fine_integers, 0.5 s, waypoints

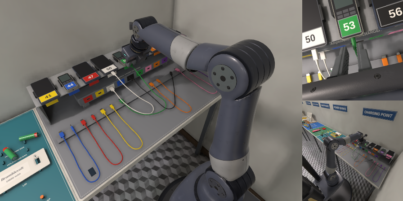R 612 -48 147, 52 -1 -85, -3 -100 0, 18. Base. Camera 59 309 597, 52 -44 -73, -66 -75 -2
61216,-4828,14736,30175,-513,8504,1782,0,0,0

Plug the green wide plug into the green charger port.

52250,8410,11618,30670,3030,8666,2440,5,-1,0
